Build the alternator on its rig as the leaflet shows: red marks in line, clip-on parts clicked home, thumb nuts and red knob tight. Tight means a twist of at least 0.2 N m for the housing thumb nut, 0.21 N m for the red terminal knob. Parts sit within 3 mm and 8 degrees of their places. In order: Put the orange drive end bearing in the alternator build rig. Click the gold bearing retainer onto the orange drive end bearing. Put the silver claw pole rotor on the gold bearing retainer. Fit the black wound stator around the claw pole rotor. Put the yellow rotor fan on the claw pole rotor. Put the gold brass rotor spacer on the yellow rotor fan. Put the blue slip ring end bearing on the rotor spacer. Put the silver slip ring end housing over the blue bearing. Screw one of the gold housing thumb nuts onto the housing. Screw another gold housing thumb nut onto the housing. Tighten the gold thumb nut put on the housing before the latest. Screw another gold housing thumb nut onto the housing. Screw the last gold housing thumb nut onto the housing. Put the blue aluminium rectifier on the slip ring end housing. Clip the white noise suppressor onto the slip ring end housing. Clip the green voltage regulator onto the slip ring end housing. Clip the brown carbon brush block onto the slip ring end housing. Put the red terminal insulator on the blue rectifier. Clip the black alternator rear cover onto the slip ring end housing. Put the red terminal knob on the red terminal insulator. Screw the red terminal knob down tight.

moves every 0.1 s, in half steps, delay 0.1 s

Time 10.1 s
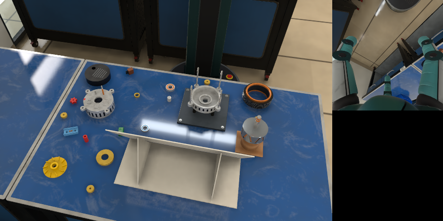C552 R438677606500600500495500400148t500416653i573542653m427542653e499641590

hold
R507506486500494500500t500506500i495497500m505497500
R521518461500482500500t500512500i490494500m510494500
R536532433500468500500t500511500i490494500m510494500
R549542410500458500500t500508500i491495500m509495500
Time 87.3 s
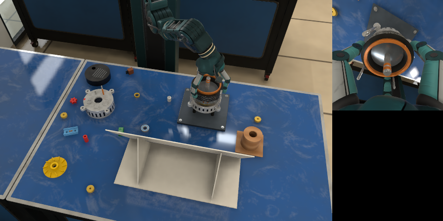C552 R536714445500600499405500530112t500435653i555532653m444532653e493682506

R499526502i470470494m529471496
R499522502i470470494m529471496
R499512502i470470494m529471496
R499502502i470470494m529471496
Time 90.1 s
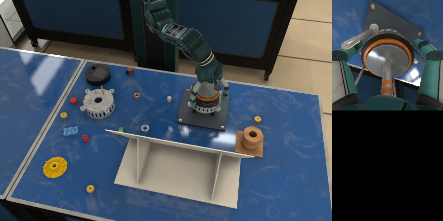C552 R536723445500600499405500530127t500428653i561535653m438536653e492684508

R495410497500502500500
R491392496499504502500
R483390493499506502500
R471404485497508501500
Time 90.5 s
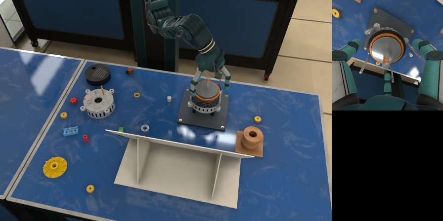C552 R536709445500600499405501531127t500428653i561535653m438536653e494681503

R450434474496514499500
R428462463494520501500
R408482454492526502500
R396490447488530499500t500505500i498499500m501500500
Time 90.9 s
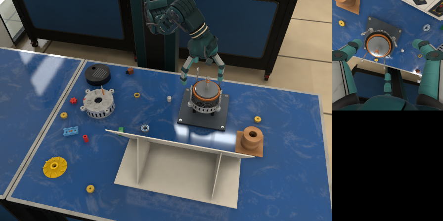C552 R525691439500600495409502541127t500428653i561535653m438536653e492677496

R390494445487532498500t500510500i494496500m506497500
R390494445486532500500t500512500i490495500m509495500
R390496445486532500500i490494500m509495500
R393496444487530498500t500505500i490494500m509495500
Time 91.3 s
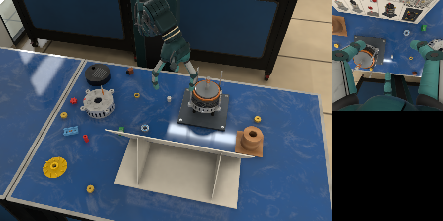C552 R506689429499599487419507558116t500435653i557533653m441534653e482678495

R391496443488530497500t500503500i490494500m509495500
R391494443486530495500t500504500i490494500m509495500
R390494445485532494500t500506500i490494500m509495500
R390494445485532494500t500508500i490494500m510494500
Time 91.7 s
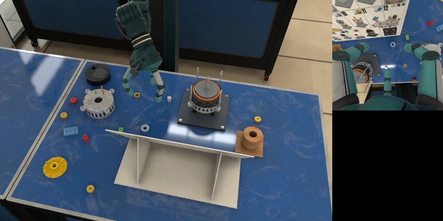C552 R479688416497597478436515575090t500443653i543525653m454527653e472677493

R392494446485530494500t500508500i489494500m510494500
R393494444485530494500t500511500i489494500m511494500
R391494443486530493500t500512500i489494500m511494500
R391494443487530491500t500512500i489494500m512493500
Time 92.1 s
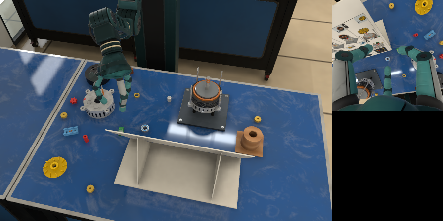C552 R459687406496595469453525584068t500452653i532519653m464521653e462674491

R393494444485530490500t500512500i489493500m512493500
R393494444484530492500t500512500i488493499m512493499
R391494443484528492500t500512500i494497499m511493499
R391494443483528489500t500513500i495497500m506497500
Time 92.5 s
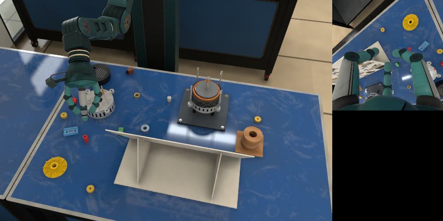C552 R435686394495592462474536590036t500468653i519511653m478513653e452668487

R393494444483528489500i499500500m502499500
R396494444483528489500t500506497i489494495m510494495
R408494450486524488500t500502500i499499500m502499500
R423496457488520489500t500504499i496497498m505497498
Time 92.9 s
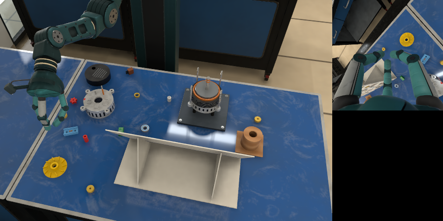C552 R409684381493587452499548588013t500483652i512507652m487507652e442657482

R444496469490516493500t500513494i487492491m513492491
R465498481493510496500t500501500i503502501m498501501
R485498490t500503499i495497498m505497498
R496498495497502501500t500496503i506503503m494503503
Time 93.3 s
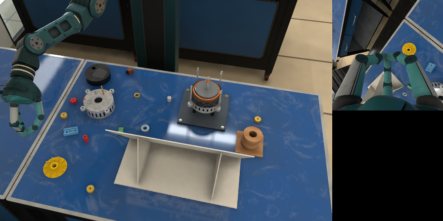C552 R396684374493585447512553584000t500490649i507504649m493504649e435643477

hold
hold
hold
hold
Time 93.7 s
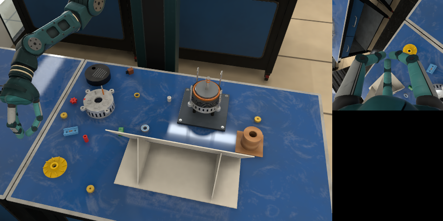C552 R395683374492584446513554583010t500486652i511507652m488507652e435642477

R500502500
R500510500e500508500
R500520500e500520500
R500532500e500532500
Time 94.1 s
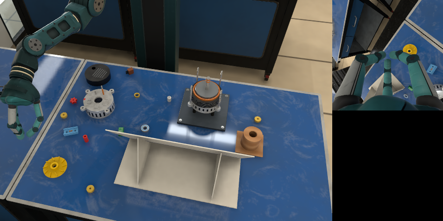C552 R395685374492584446513554583011t500486652i512507652m488507652e435642477

R500540500e500538500
R500548500e498538499
R500548500e499536497
R500542500e499536497
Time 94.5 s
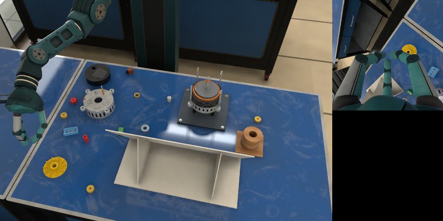C552 R395694374492584447513554583011t500486652i512507652m488507652e435650477

R500538500e500536500
R500534500e500536500
R500534500e500538500
R500538500e500538500
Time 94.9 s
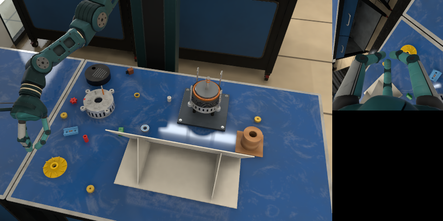C552 R395702374492584446513554583011t500486652i512507652m488507652e435658477

R500540500e500538500
R500538500e500538500
R500536500e500538500
R500536500e500538500
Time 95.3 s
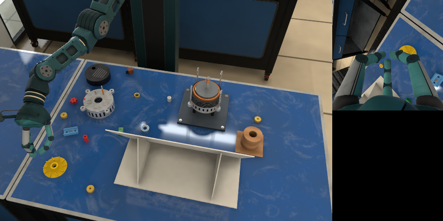C552 R395710374492584446513554583011t500486652i512507652m488507652e435666477

R500538500e500538500
R500538500e500538500
R500538500e500538500
R500538500e500538500
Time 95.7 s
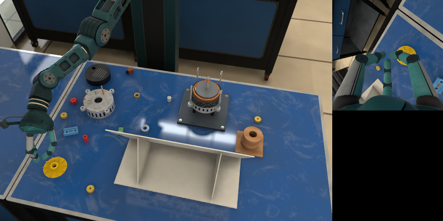C552 R395719374492584446513554583011t500486652i512507652m488507652e434674477

R500538500e500538500
R500538500e500538500
R500536500e500538500
R500536500e500538500
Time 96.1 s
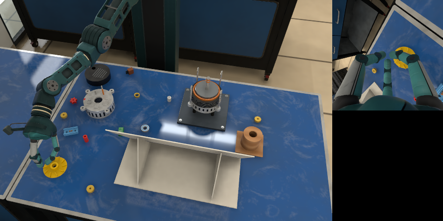C552 R395727374492584446513554583011t500486652i512507652m488507652e434682477

R500538500e500538500
R500540500e500538500
R500534500e500540500
R500524500e500540500
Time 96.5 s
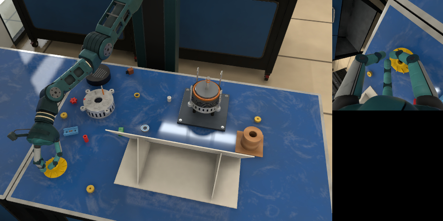C552 R395735374492584446513554583011t500486652i512507652m488507652e434690476

R500512500e500526500
hold
hold
hold
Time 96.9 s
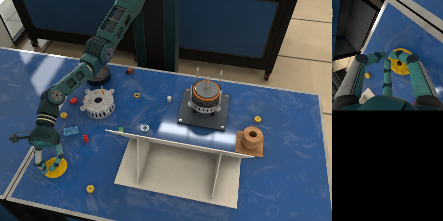C552 R395737374492584446513554583011t500486652i512507652m488507652e434696477

hold
R501506503504500501500
R501510503507500500500
R499518502
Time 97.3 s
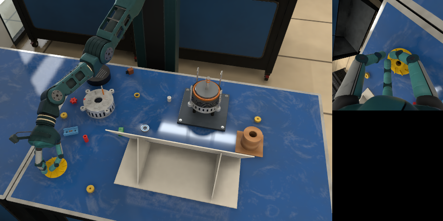C552 R395738374492585448512552584011t500486652i512507652m488507652e434695476

R500524500
R499524502
R500512500
R502504504506500499500
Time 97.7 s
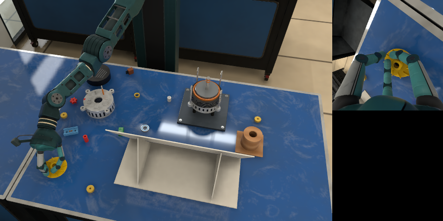C552 R395742374492586449513551585011t500486652i512507652m488507652e434692475

R506502509511500498500i501500501
R509502516517500497500
R510502521521500497500
R512500525524500497500
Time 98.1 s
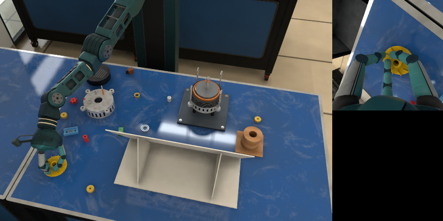C552 R396742377494590457513544589011t500486652i512507652m488507652e434691475

R515500527527500496500
R516500530527500496500
R516500533527500496500m499500501
R515502534527500496500
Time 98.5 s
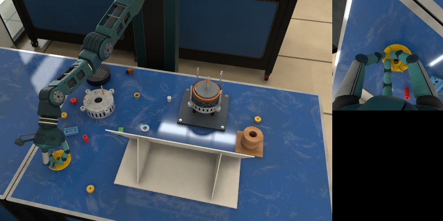C552 R399743383496597474514526595011t500486652i512507652m488507652e435688473

R515502532524500497500
R513502528521500497500
R510502524516500498500
R511502519513500499500m498501501
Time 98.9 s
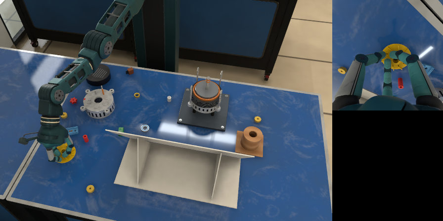C552 R402743390499600490515510598011t500486652i512507652m489507652e436685472

R510502514508500498500
R504502508506500499500
R501502503m498501501
Rt500499500m497501501
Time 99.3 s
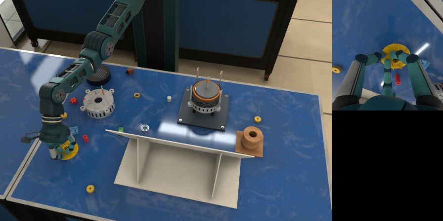C552 R404743392499600495515505599011t500486652i512507652m488507652e437686472

hold
R500500500t500496500i503502500m495503501
R502484501t500490501i509505500m489506502
R502470501t500486500i515509500m482510501
R500468510503504499500t500490500i511506500m488507500
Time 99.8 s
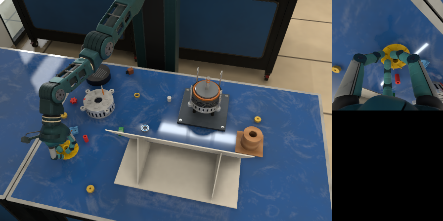C552 R404742393499600496515504599020t500481652i515509652m484509653e437686472

R503478521506506499500i505503500m496502499
R504490527506508499500t500499500m501499499
R505498525506508499500
R502500516
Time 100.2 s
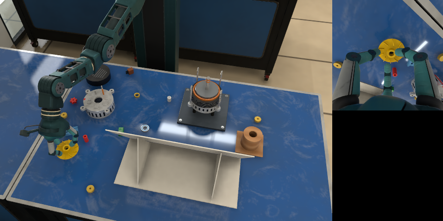C552 R404737396500600498519502598042t500472652i525514652m474515653e437690473

R501500506
hold
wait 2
Rt500492503i506504503m494504503
Rt500474505i522513505m478513505
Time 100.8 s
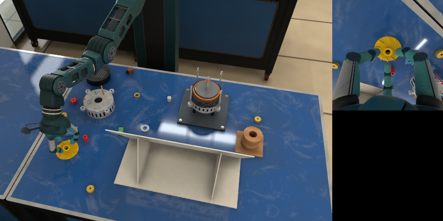C552 R405737398500600500521500598041t500472652i525514652m475515652e438692474

Rt500461502i537522502m463522502
Rt500457497i539523497m461523497
Rt500471496i527516495
Rt500484496m487508496
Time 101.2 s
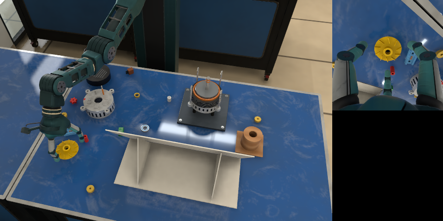C552 R405737398500600500521500598121t500431656i560534656m440535656e437692474

hold
Rt500498499
hold
Rt500506501i498499500m502499500
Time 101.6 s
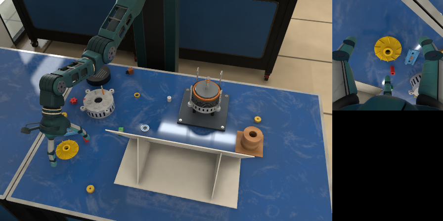C552 R405737398500600500521500598148t500416652i573542653m428542653e437692474

Rt500514500i493496500m507496500
Ri490494500m510494500
Rt500508500i491495500m510494500
Rt500505500i491495500m510494500
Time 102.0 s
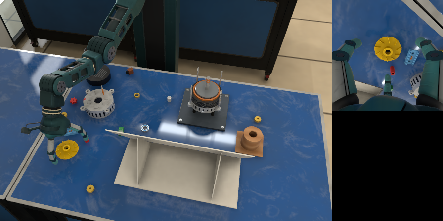C552 R405737398500600500521500598132t500428653i566538653m435538653e437692474

Rt500504500i491495500m510494500
Rt500505500i491495500m510494500
Rt500506500i491495500m510494500
Rt500507500i491495500m510494500
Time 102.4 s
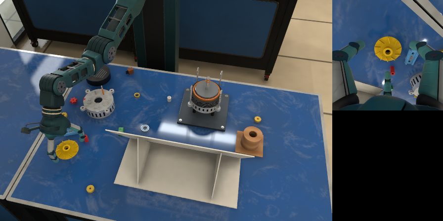C552 R405737398500600500521500598110t500434653i554531653m447531653e437692474

Rt500508500i490494500m510494500
Rt500508500i490494500m510494497
Rt500508500i490494496m510494492
Rt500508500i490494491m510494488
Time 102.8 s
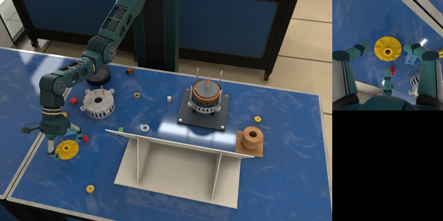C552 R405737398500600500521500598085t500444653i543525653m460523652e437692474

Rt500509500i490494487m511494488
Rt500512494i490494488m508495492
Rt500512489i496498493m503498496
Rt500511486i497498497m502499498
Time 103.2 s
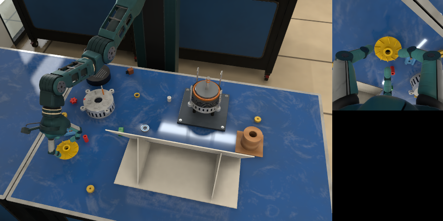C552 R405737398500600500521500598055t500456651i529517640m473515638e437692474

Rt500511490i498499499
Rt500507499i495497497m507496497
Rt500496504i498499500m501500500
Rt500498499
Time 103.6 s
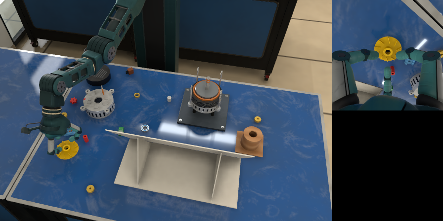C552 R405737398500600500521500598041t500470638i525514636m476514636e437692474

Rt500501496
Rt500504496
Ri495497497m504497498
Rt500509495i488493492m512493493
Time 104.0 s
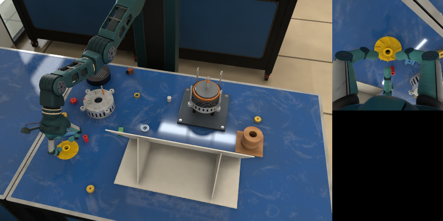C552 R405737398500600500521500598041t500470637i524514637m476514636e437692474

Rt500501500i501501501m499501501
Ri505503503
hold
Rm497502501
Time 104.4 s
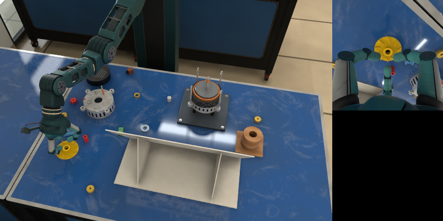C552 R405737398500600500521500598035t500473636i521512636m479512636e437692474

hold
hold
R502504501
R501508503
R501516503
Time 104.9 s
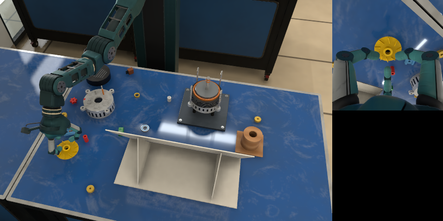C552 R405737398500600500521500598040t500471637i524514636m476514637e438693474

R500524500
R502528501
R500528500
R500526500
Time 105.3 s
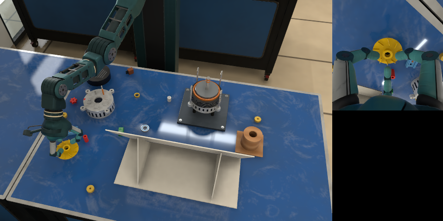C552 R405741399500600500521500598040t500471637i524514636m475514637e438694474

R500524500
R500518500
R500514500
hold
